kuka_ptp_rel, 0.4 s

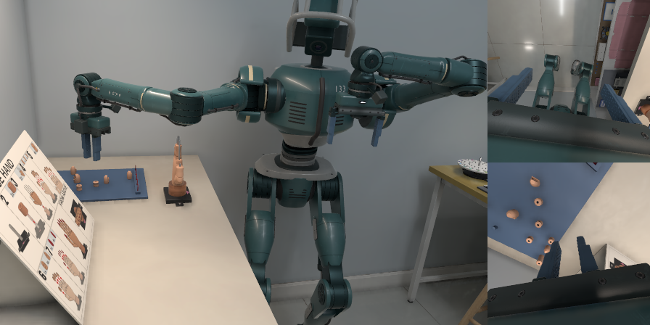R joints 92 29 86 88 89 94 95, 198 -673 147, 1 0 -100, 51 86 0, 27. L joints 116 25 -88 109 -63 94 -94, 350 45 280, 0 0 -100, 0 -100 0, 110. Torso joints 351. Base. Camera 1390 -327 586, -94 8 -34, 6 100 7

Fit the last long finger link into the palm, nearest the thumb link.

R: PTP_REL {A1 -4.12, A2 16.34, A3 7.06, A4 -29.87, A5 3.85, A6 -8.66, A7 35.03}
